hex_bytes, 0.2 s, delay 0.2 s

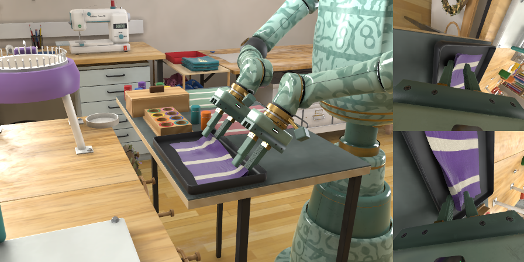R 42 396 1011, -58 78 -23, -73 -62 -28, 24. L 108 397 830, -58 79 -22, -74 -62 -27, 24. Base. Camera 427, 0 35 94, 100 -1 0

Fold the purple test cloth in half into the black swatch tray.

7FB7F472481380B805C8F8037EE729810809806C86800800800
